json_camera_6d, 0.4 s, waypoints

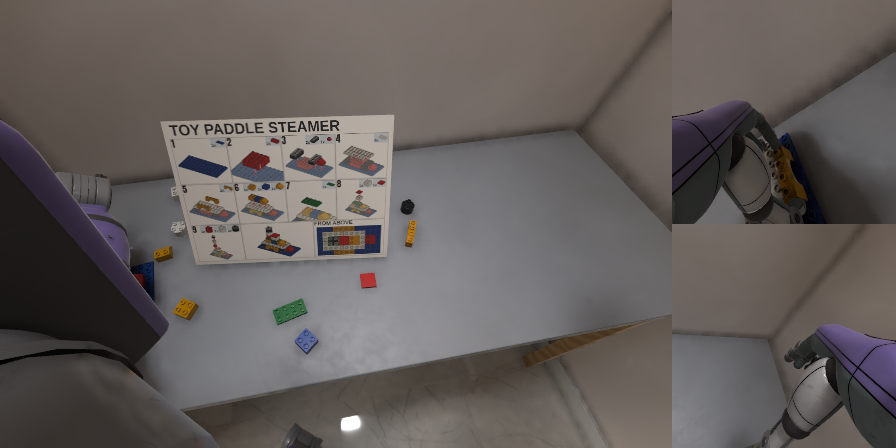R 381 -158 129, 0 57 82, 50 -71 50, 96, tips 15 -12 123, 21 106 124, 4 106 125, -13 107 122. L -509 100 634, 2 66 75, 94 -27 21, 39, tips 16 -9 118, 16 -81 115, 6 -45 63, -10 -43 56. Base. Head 30 55. Camera 614, 0 -57 -82
{"right": {"position": [0.381, -0.158, 0.129], "rotation": [-0.866, -0.410, 0.285, 0.499, -0.710, 0.496], "gripper": 0.096, "thumb": [0.015, -0.012, 0.123], "index": [0.021, 0.106, 0.124], "middle": [0.004, 0.106, 0.125], "ring": [-0.013, 0.107, 0.122]}, "left": {"position": [-0.509, 0.100, 0.634], "rotation": [-0.338, -0.705, 0.623, 0.941, -0.266, 0.210], "gripper": 0.039, "thumb": [0.016, -0.009, 0.118], "index": [0.016, -0.081, 0.115], "middle": [0.006, -0.045, 0.063], "ring": [-0.010, -0.043, 0.056]}, "base": [0.000, 0.000, 0.000], "head": [0.524, 0.959]}

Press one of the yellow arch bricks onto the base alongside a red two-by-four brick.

{"right": {"position": [0.381, -0.158, 0.129], "rotation": [-0.866, -0.410, 0.285, 0.499, -0.710, 0.496], "gripper": 0.096, "thumb": [0.015, -0.012, 0.123], "index": [0.021, 0.106, 0.124], "middle": [0.004, 0.106, 0.125], "ring": [-0.013, 0.107, 0.122]}, "left": {"position": [-0.509, 0.108, 0.644], "rotation": [-0.341, -0.704, 0.623, 0.940, -0.269, 0.211], "gripper": 0.024, "thumb": [0.017, -0.026, 0.116], "index": [0.017, -0.067, 0.112], "middle": [0.006, -0.045, 0.063], "ring": [-0.010, -0.043, 0.056]}, "base": [0.000, 0.000, 0.000], "head": [0.524, 0.959]}
